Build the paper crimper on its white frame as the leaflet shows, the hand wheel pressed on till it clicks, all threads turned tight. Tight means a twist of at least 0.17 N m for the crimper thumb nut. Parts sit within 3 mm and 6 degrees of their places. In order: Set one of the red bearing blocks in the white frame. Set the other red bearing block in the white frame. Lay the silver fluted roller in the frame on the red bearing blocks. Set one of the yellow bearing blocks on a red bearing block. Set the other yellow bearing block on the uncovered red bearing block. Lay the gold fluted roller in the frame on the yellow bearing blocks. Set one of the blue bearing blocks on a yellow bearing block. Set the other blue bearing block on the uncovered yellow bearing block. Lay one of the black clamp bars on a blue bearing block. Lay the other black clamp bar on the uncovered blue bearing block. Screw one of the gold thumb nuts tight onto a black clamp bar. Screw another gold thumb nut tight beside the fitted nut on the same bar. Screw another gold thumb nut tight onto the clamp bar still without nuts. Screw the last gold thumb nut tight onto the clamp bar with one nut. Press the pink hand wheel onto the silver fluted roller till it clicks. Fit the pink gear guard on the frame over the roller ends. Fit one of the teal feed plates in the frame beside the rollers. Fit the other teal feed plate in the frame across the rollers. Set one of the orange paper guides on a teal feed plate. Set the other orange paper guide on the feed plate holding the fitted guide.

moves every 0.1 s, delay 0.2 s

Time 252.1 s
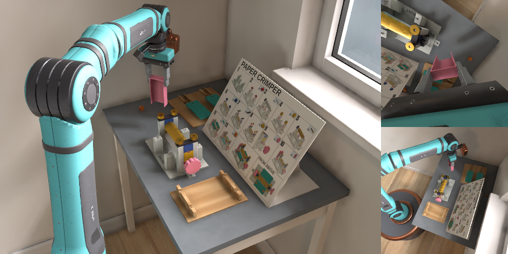C537 R472680552500600500405500530053

R510499462500459500500
R506511475499474500500
R503516488499487500500
R501512497
R500506499
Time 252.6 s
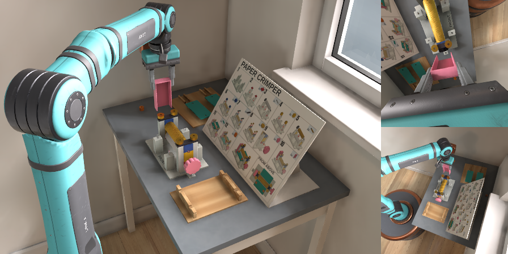C537 R477675536500600500409500459053

hold
hold
hold
R500508498
R501518498
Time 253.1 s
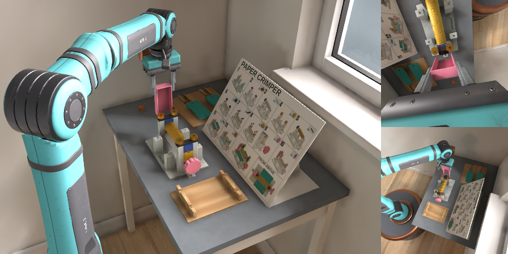C537 R477678535500600500410500456053

R501531497
R501539496501500500500
R501543496
R501542496
R500533497
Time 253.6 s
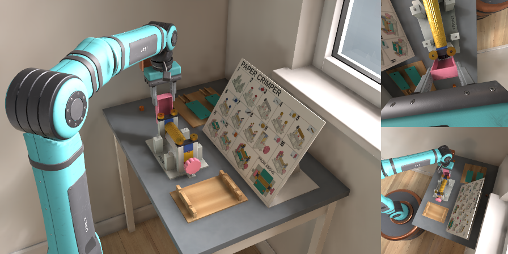C537 R478690534500600500410500456053

R500522497
R500513498
R500509498
R500507499
R500506499
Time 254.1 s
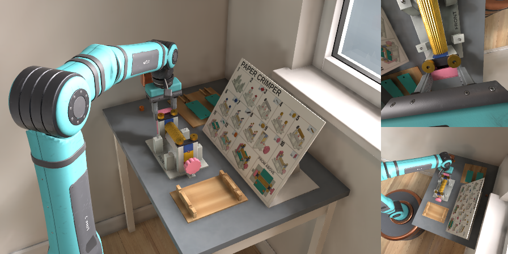C537 R478703534500600500410500456053

R500504499
hold
hold
hold
R500499499500500500516
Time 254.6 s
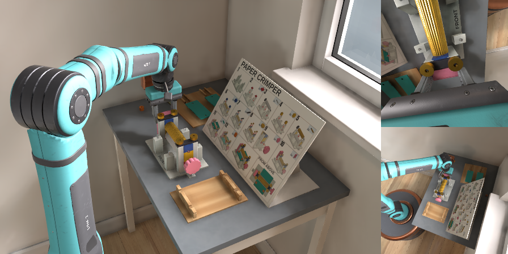C537 R478705534500600500410500456053

hold
hold
hold
R500497498
R500489498
R500479500
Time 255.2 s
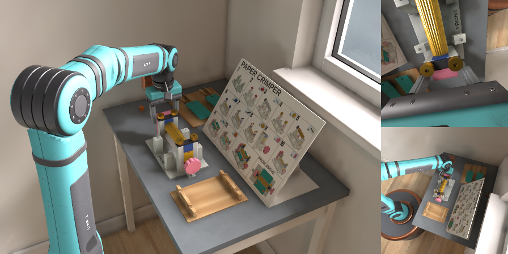C537 R478705534500600500410500456069

R504470506
R511468515
R523478531500499500500
R534491546500498500500
R541506555500497500500
